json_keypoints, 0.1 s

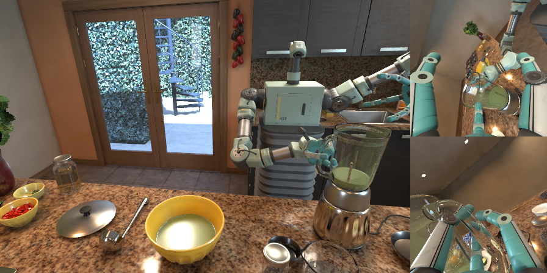R 617 16 339, 95 -3 30, 26 -41 -87, 12, tips 0 -19 153, 2 1 142, -21 4 148. L 437 216 475, 7 -98 -19, -91 2 -42, 142, tips 0 82 147, 71 -41 147, -71 -41 147. Camera 1306 -231 666, -91 -17 -37, -17 98 -3
{"right": {"points": [503.0, 19.7, 302.7, 613.2, 23.0, 352.7, 621.7, 9.6, 324.5], "thumb": [0.0, -19.2, 152.8], "index": [1.7, 1.2, 142.4], "middle": [-20.8, 3.6, 147.8]}, "left": {"points": [428.5, 333.5, 497.9, 363.2, 217.3, 441.3, 510.5, 214.7, 509.0], "thumb": [0.0, 82.0, 146.6], "index": [71.1, -41.1, 146.5], "middle": [-71.1, -41.0, 146.5]}}

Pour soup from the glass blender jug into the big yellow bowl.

{"right": {"points": [510.2, 5.9, 297.3, 617.4, 20.9, 351.5, 628.3, 7.7, 323.9], "thumb": [0.0, -24.2, 153.9], "index": [2.0, 1.5, 142.6], "middle": [-6.8, 8.6, 145.8]}, "left": {"points": [427.9, 333.0, 498.3, 362.8, 216.9, 441.5, 510.0, 214.2, 509.4]}}
